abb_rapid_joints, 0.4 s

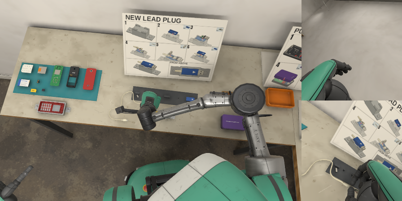R joints 107 6 -107 102 60 -87 121, 456 83 55, 3 5 -100, 94 -33 1, 0, tips 18 35 106, 19 54 108, 7 45 65, -10 42 57, -21 41 52. L joints -39 12 74 121 143 -38 -6, 263 548 248, 88 -48 6, -43 -83 -35, 96, tips 15 12 123, 21 -106 124, 4 -106 125, -13 -107 122, -28 -104 102. Torso joints 238. Camera 166 113 1012, 30 -5 -95, -14 -99 1
T_ROB_R: MoveAbsJ [106.8,5.7,-107.0,102.0,60.2,-87.2,121.1], vmax, fine, tool0;
T_ROB_R: g_MoveTo 0.0;
T_ROB_R: Set_thumb [17.9,35.1,106.0];
T_ROB_R: Set_index [18.8,54.3,108.3];
T_ROB_R: Set_middle [6.6,44.7,64.7];
T_ROB_R: Set_ring [-9.7,42.1,57.4];
T_ROB_R: Set_little [-21.4,41.3,52.3];
T_ROB_L: MoveAbsJ [-39.1,11.9,74.1,121.2,143.5,-38.2,-6.0], vmax, fine, tool0;
T_ROB_L: g_MoveTo 96.0;
T_ROB_L: Set_thumb [15.0,12.0,123.1];
T_ROB_L: Set_index [21.1,-105.6,124.2];
T_ROB_L: Set_middle [4.0,-106.2,125.3];
T_ROB_L: Set_ring [-12.6,-106.9,121.5];
T_ROB_L: Set_little [-28.1,-104.4,102.2];
Set_torso [237.5];

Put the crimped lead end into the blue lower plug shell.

T_ROB_R: MoveAbsJ [107.9,16.2,-108.4,116.6,55.6,-85.0,122.3], vmax, fine, tool0;
T_ROB_R: Set_thumb [16.8,38.1,105.1];
T_ROB_R: Set_index [19.8,50.4,106.3];
T_ROB_R: Set_middle [6.6,44.7,65.7];
T_ROB_R: Set_ring [-9.8,41.4,57.8];
T_ROB_R: Set_little [-20.7,40.6,53.1];
T_ROB_L: MoveAbsJ [-39.2,11.9,74.1,121.3,143.5,-38.2,-6.0], vmax, fine, tool0;
